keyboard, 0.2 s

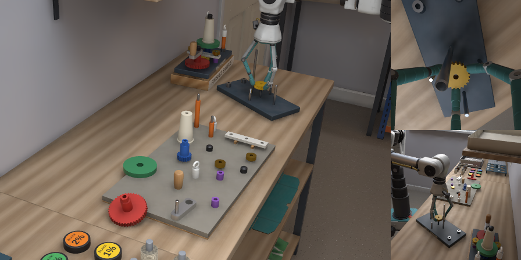R 252 677 1597, -1 100 1, 99 1 -13, 37, tips 0 -25 198, 21 12 199, -22 12 199. Base. Camera 746, 3 47 88, 100 -6 0

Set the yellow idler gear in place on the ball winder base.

> f4 w1 x15
